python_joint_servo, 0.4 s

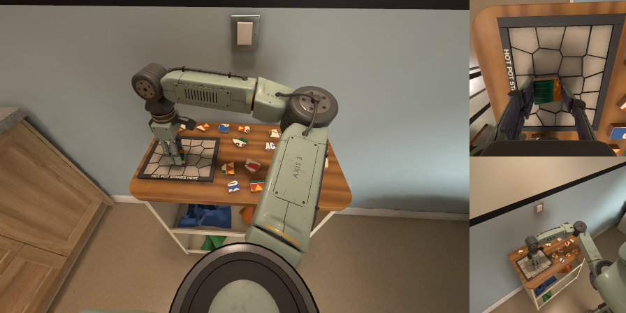R joints 23 103 -82 108 105 -93 -6, 616 252 900, -1 1 -100, 100 3 -1, 50. Torso joints 614. Base. Camera 234 9 1341, 66 8 -75, 12 -99 0
arm.servo_j([0.406, 1.800, -1.439, 1.890, 1.839, -1.617, -0.096])
arm.gripper.move(0.050)
torso.move(0.614)
base.move(0.000, 0.000, 0.000)

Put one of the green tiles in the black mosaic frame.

arm.servo_j([0.406, 1.788, -1.450, 1.893, 1.824, -1.610, -0.095])
arm.gripper.move(0.046)
